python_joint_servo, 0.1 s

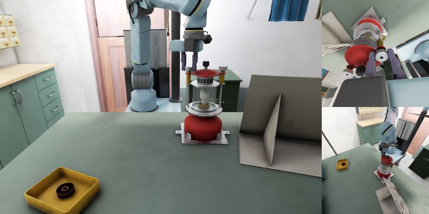R joints -4 21 35 84 -41 95 36, 485 240 256, 1 0 -100, -40 -91 0, 25. Torso joints 391. Base. Camera 1184 180 405, -92 -7 -39, -6 100 -3
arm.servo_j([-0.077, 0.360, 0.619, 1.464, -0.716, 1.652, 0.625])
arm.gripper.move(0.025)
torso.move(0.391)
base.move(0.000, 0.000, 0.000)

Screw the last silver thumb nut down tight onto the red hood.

arm.servo_j([-0.116, 0.353, 0.543, 1.457, -0.682, 1.649, 1.058])
arm.gripper.move(0.017)
